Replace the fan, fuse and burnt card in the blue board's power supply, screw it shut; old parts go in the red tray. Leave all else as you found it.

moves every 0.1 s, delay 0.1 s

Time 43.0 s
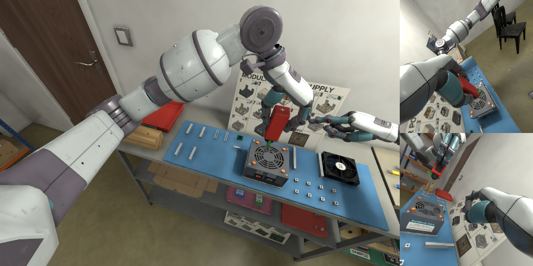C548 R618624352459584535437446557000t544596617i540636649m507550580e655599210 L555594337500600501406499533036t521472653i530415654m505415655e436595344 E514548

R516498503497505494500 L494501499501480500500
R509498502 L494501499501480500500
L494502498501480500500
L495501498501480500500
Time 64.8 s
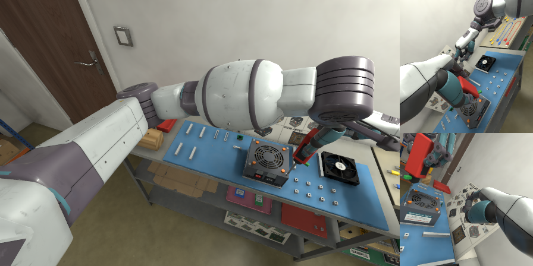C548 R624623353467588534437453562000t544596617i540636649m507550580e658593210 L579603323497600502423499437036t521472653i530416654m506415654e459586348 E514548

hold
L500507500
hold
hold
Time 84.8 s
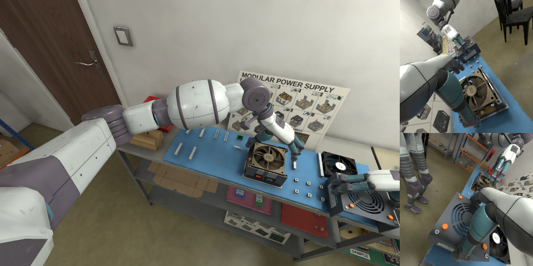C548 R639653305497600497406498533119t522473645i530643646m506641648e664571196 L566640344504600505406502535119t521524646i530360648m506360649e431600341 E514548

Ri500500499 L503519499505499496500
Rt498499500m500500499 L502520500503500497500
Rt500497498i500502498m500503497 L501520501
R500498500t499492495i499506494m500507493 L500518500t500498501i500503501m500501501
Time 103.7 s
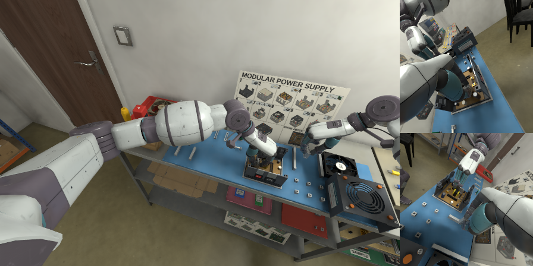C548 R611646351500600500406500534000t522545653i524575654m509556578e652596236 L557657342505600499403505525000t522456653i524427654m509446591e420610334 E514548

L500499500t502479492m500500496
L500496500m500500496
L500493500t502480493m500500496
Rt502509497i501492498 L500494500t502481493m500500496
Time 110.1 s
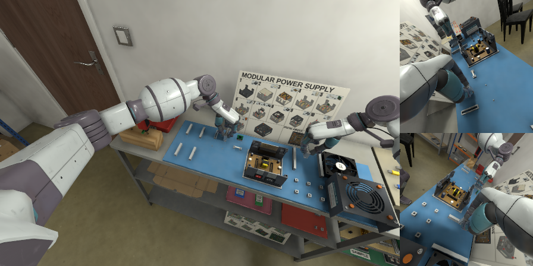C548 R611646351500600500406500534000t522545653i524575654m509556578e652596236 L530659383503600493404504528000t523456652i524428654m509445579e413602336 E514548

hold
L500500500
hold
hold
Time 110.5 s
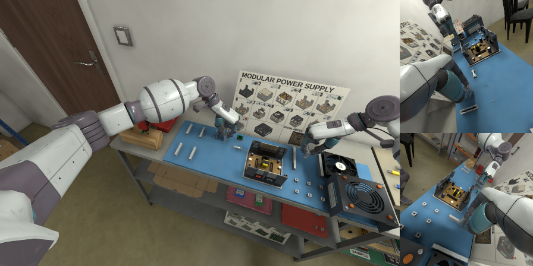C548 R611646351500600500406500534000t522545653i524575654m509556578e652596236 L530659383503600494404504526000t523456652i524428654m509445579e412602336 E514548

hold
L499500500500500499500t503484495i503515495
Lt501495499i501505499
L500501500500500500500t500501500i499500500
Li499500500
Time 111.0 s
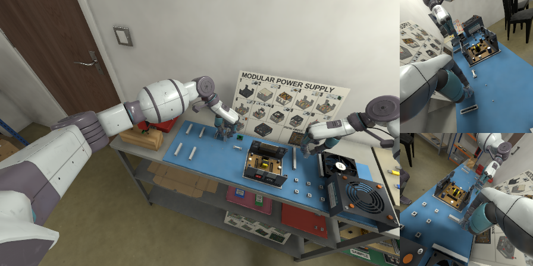C548 R611646351500600500406500534000t522545653i524575654m509556578e653596236 L530659383504600494404505526001t523456653i525427655m509445579e412602336 E514548

Lt500501500i500500499
L500500500i500499500
Lt500501500i500498500
Li500498500
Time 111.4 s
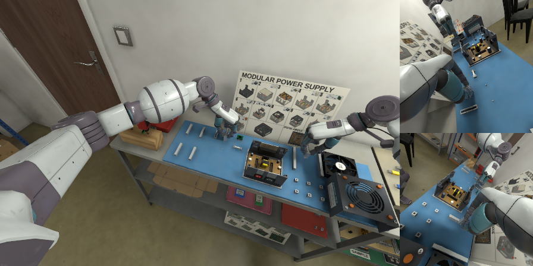C548 R611646351500600500406500534000t522545653i524575654m509556578e652596236 L530659383503600494404505526003t523458653i524425655m509445579e412602336 E514548

hold
Lt500501500m500500502
Lt499502500
Li499499500m500501508
Lt499502500m500501505
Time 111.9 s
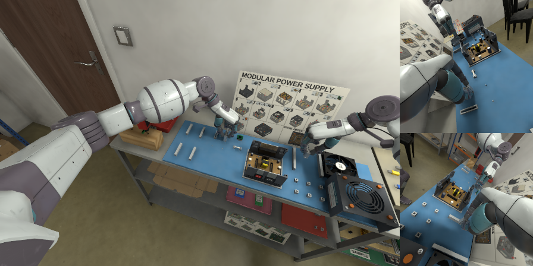C548 R611646351500600500406500534000t522545653i524575654m509556578e653596236 L530659383503600494404505526005t522460653i524423655m509445581e412602336 E514548

Lm500500509
Lm500500507
hold
hold
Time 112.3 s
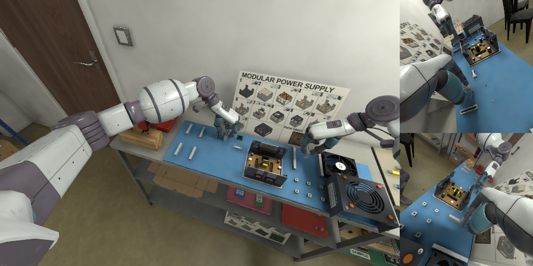C548 R611646351500600500406500534000t522545653i524575654m509556578e653596236 L530659383503600494404505526007t522462653i523423655m509446591e412602336 E514548

Lt500502500i500498500m500500501
hold
L500494500501500500500
L499482499502499499500
L501474493504499499500t500497500i500503500
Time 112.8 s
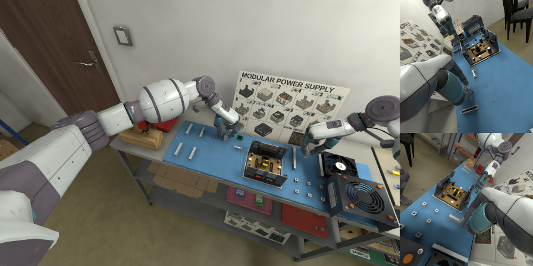C548 R611646351500600500406500534000t522545653i524575654m509556578e652596236 L530656383504600495404505526010t521463653i523421655m509446593e411601336 E514548

L504474482504499499500t500496500i500504500
L509482468502499499500
L513492458e489501495
L516500452t500493498i501508498m500500497e493504495
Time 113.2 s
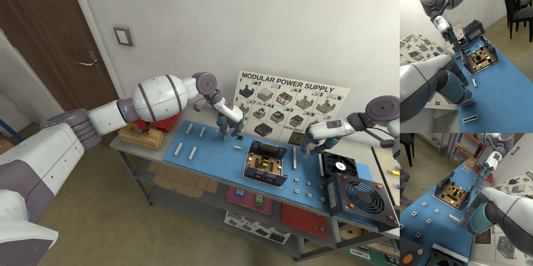C548 R611646351500600500406500534000t522545653i524575654m509556578e653596236 L533649372505600499403505525004t522460653i524425655m509446593e406600335 E514548

L517502450t500499500i500501500m499500500
L520502452t500498500i500502500
L525503456t500504501i500496501m500500502
L532504462500500500500t500502501i500498501
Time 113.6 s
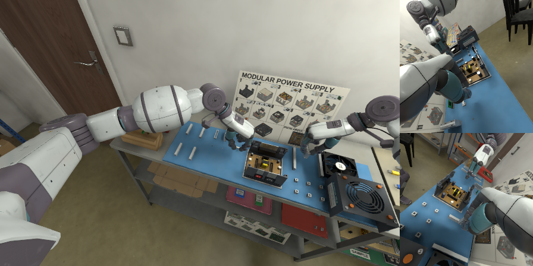C548 R611646351500600500406500534000t522545653i524575654m509556578e653596236 L541650353505600499403505525001t521457653i524427654m508446592e407603333 E514548

L539506468500499501500
L542507473500498502500
L540506479501496502500e536506507
L533505484501495503500
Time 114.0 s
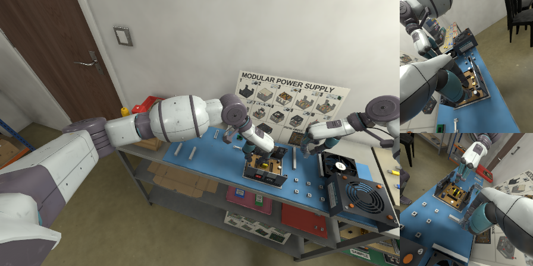C548 R611646351500600500406500534000t522545653i524575654m509556578e652596236 L555652342503600499403503523003t521459653i524425655m509446593e417607334 E514548

L525503488501496502500
L515502492501497501500
L506501497
L501500499500500500500
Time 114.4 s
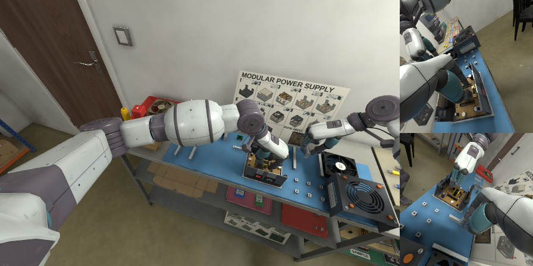C548 R611646351500600500406500534000t522545653i524575654m509556578e652596236 L564653337500600500402500517003t521459653i524425655m509446593e427608336 E514548

hold
hold
L499505500500502498500
L499509499500503496500
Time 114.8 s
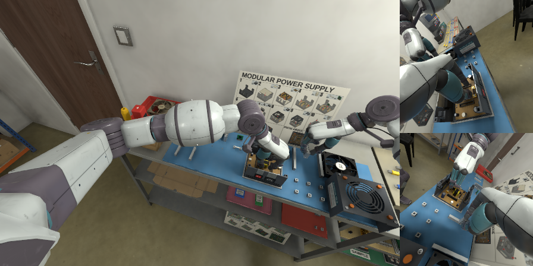C548 R611646351500600500406500534000t522545653i524575654m509556578e652596236 L564654337500600500402500519003t521459653i524425655m509446593e427609336 E514548

L498512498500504496500
L498511498500503496500
L499510499500502497500
L499508499
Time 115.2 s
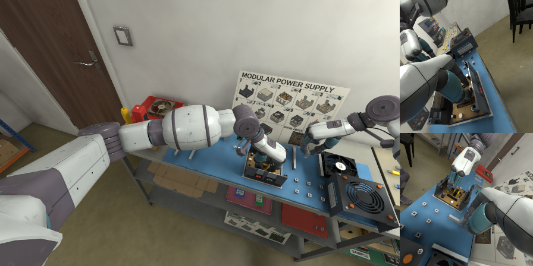C548 R611646351500600500406500534000t522545653i524575654m509556578e653596236 L564658336506600500403506523003t521459653i524425655m509446593e425612333 E514548

L500504500
L500504500
hold
L500502500
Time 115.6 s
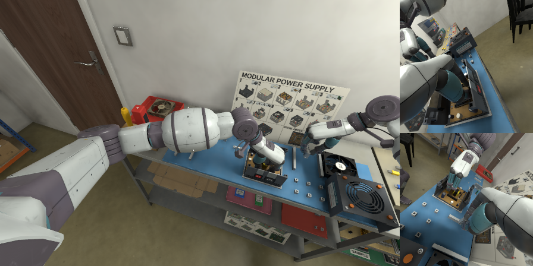C548 R611646351500600500406500534000t522545653i524575654m509556578e653596236 L564660336506600500403506523003t521459653i524425655m509446593e424613333 E514548

L500501500t500498500i500503500
Lt500494500i500506500
Li501506500
Lt500494500i501507500
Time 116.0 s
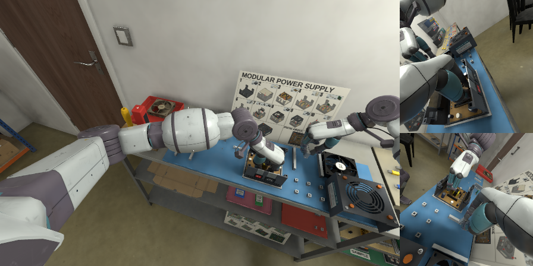C548 R611646351500600500406500534000t522545653i524575654m509556578e653596236 L564660336506600500403506523000t521457654i524428656m509446593e424613333 E514548

Lt501491497i502510496m500500499
Lt502483494i503518493m500501496
Lt502478491i504523489
Lt502477491i504524490m500500496
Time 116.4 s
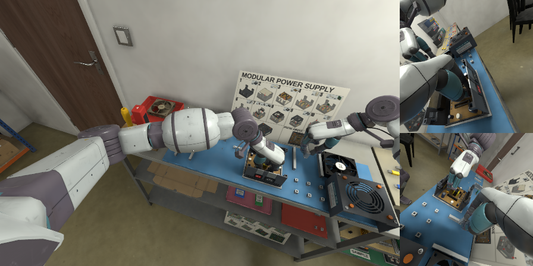C548 R611646351500600500406500534000t522545653i524575654m509556578e652596236 L564660336506600500403506523000t521456653i524430655m509446590e424613333 E514548

Lt503477491m500500496
Lm500500496
Lm500500496
hold
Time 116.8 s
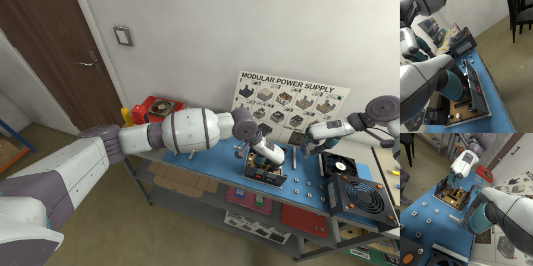C548 R611646351500600500406500534000t522545653i524575654m509556578e653596236 L564660336506600500403506523000t521455653i524430655m509446585e424613333 E514548

Lm500500496
L500501500501501501500
L501500500502500504500m500500497
L503500500503500508500m500499498
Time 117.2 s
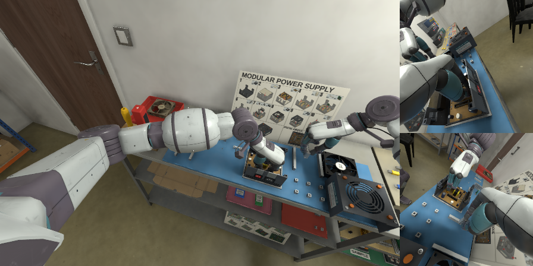C548 R611646351500600500406500534000t522545653i524575654m509556578e653596236 L564660336504600501403504523000t521455653i524430656m509446581e425612333 E514548

L504499499503500511500
L504499499504500512500m500498498
L505499498505500514500
L506499497506501516500
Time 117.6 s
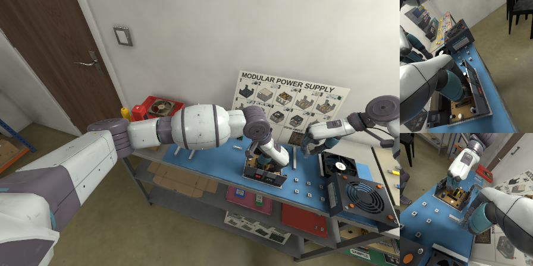C548 R611646351500600500406500534000t522545653i524575654m509556578e653596236 L565660336488599506403487522000t521455653i524430655m509444579e435607337 E514548

L507499497506501518500
L507500497506500518500
L507500497507500518500t503480493i504521491
L506499497506500517500t503478492i504523490
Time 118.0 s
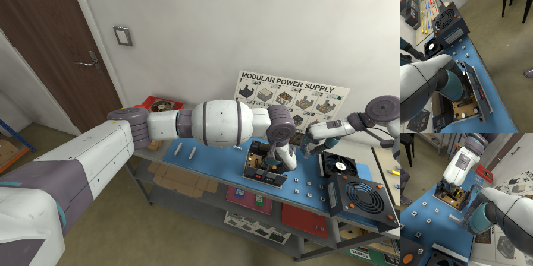C548 R611646351500600500406500534000t522545653i524575654m509556578e652596236 L566659336464592515410462521000t520454653i526435654m509444578e451600342 E514548

L504499498504500511500t503482494i502515494
Lt504482493i502513494
L500500500t502503501i499493503m500502515
Li499497502
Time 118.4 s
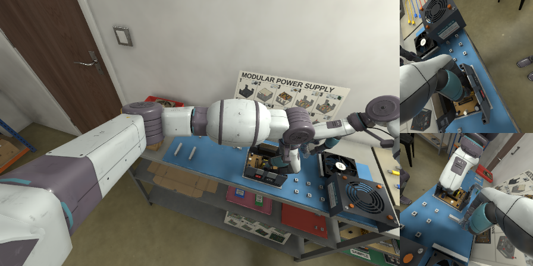C548 R611646351500600500406500534000t522545653i524575654m509556578e652596236 L567659335455588519414452519000t520452652i526437653m509445582e458598342 E514548

Lt502496499i500501500m500501510
Lt502485495i502512495m500499499
Lt502480493i503516492m500501496
Lt502487496i502510496m500501498
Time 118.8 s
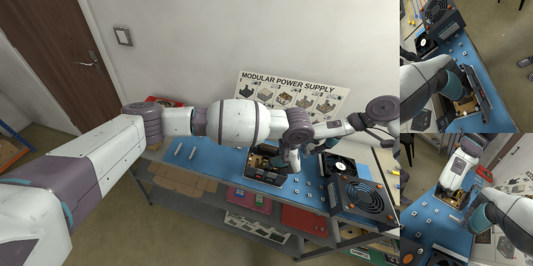C548 R611646351500600500406500534000t522545653i524575654m509556578e652596236 L567659335456588519414453519000t521451652i525437653m509446589e458598342 E514548

Lt501501499i500496499m500500502
Lt501511501i499487502m500499504
Lt500512501i498486501
hold
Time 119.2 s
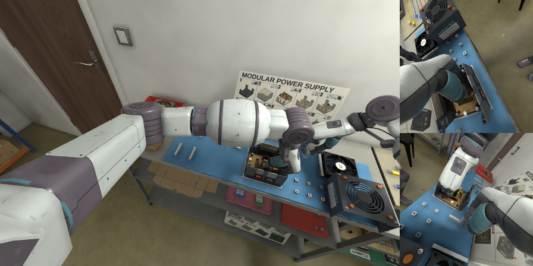C548 R611646351500600500406500534000t522545653i524575654m509556578e653596236 L567659335456588519414453519000t521456652i525429654m509446592e458598342 E514548

Li499493501
Li499495501
Li499495501
L501496500t500500501
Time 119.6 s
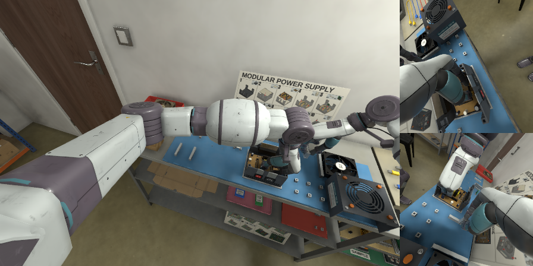C548 R611646351500600500406500534000t522545653i524575654m509556578e653596236 L567659335456588518414453519007t521462653i524425654m509446593e458598342 E514548

L502491500t500502500i498491501
L500489501498499495500t500502500i498492501
L496493502495498488500i499498500
L492496504494498484500i500502500
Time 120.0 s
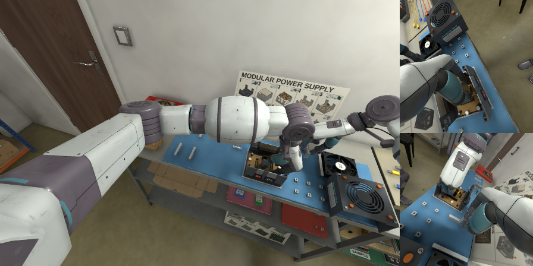C548 R610646351500600500406500534000t522545653i524575654m509556578e652596236 L567655335460590517412457519012t521464653i523416655m509446593e456597343 E514548

L492496504494498483500
L493496504494498483500
L494497503493498483500
L494497503494498483500
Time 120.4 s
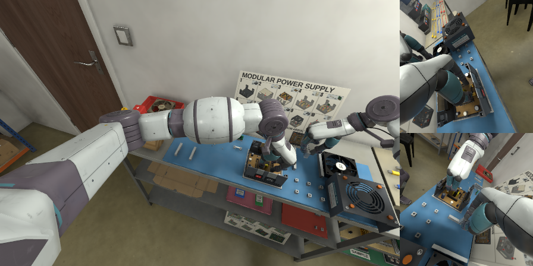C548 R611646351500600500406500534000t522545653i524575654m509556578e653596236 L565654336485599506403484519012t521464653i523419655m509446593e437605339 E514548

L494498503494498484500
L495499503496499489500
hold
hold
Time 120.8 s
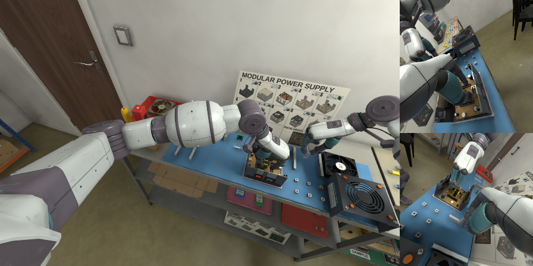C548 R611646351500600500406500534000t522545653i524575654m509556578e653596236 L564653337500600500402500518012t521464653i523419655m509446593e428610335 E514548

hold
hold
hold
L496504500497502496500t501501501i500499500
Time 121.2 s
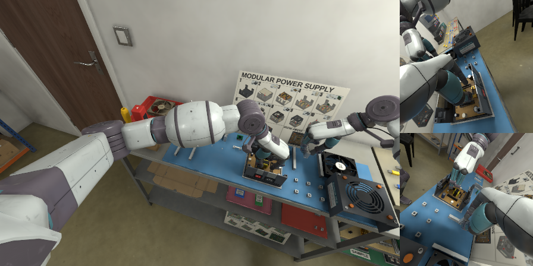C548 R611646351500600500406500534000t522545653i524575654m509556578e652596236 L564653337500600500402500518012t521464653i523419655m509446593e428610335 E514548

L494507500495504493500
L492510501494505491500t500501500
L494509501494505491500
L495509501494504491500e487509490
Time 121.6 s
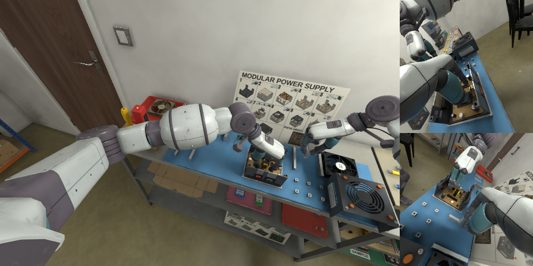C548 R611646351500600500406500534000t522545653i524575654m509556578e653596236 L563656337509599494403510523013t521465653i523418655m509446593e424613332 E514548

L498507500496502491500
L498506500497500492500
L498507500497500493500
L502504500498499494500
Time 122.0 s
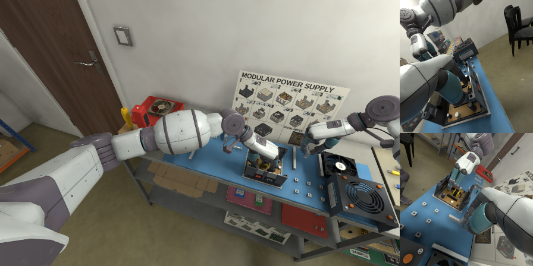C548 R611646351500600500406500534000t522545653i524575654m509556578e652596236 L562659337520597487406523525013t521466653i523418655m509446593e419617328 E514548

L506501498498498496500t500498500i500503500
L507498497498498496500i500503499
L504497499497498495500t501495499i501506499m500500497
L501498500497497494500t500499500i500503500m499500500
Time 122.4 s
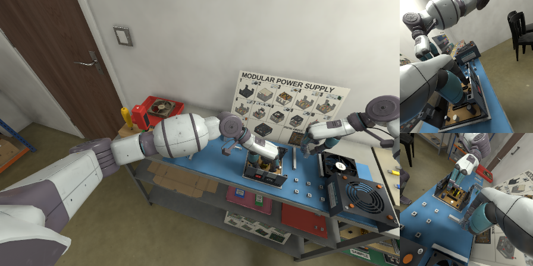C548 R611646351500600500406500534000t522545653i524575654m509556578e652596236 L564658336528595484407531521011t521465653i523421655m509446592e417621325 E514548

L501500500498497495500t500496499i500502500
Lt500494499i500503499m500500498
L503501499m501500496
L503501499t501493499i501504499
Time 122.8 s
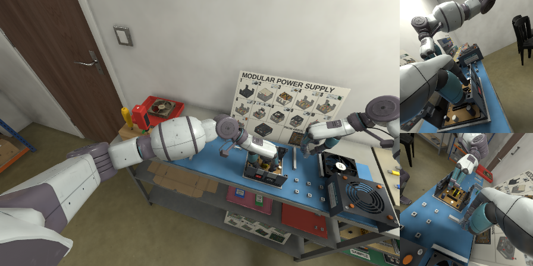C548 R611646351500600500406500534000t522545653i524575654m509556578e653596236 L565658336532593484408535518006t521462653i524425654m509445590e416623323 E514548

Lt500496499i500501500m500500496
Lt500497500i500502500m500500496
Lt500498500m500500496
Lt500497500i500502500m500500496
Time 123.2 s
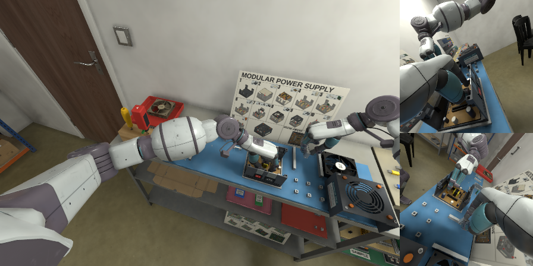C548 R611646351500600500406500534000t522545653i524575654m509556578e653596236 L565658336532593484408535518001t522458652i524428654m509445585e416623323 E514548

Lt500497499i500502499m500500496
Li500502499m500500497
Lt500498500i500502500m500499497
hold
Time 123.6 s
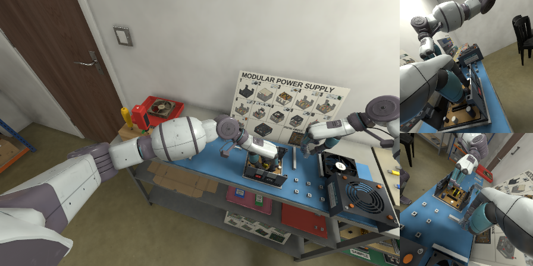C548 R611646351500600500406500534000t522545653i524575654m509556578e652596236 L565658336532593484408535518000t522455652i525430653m509445580e416623323 E514548

Lt500499500
Li500502500
Lt500501500i500500501m500501502
Lm500501504
Lt500499500i500501500m500501504
Li500501499m500500503
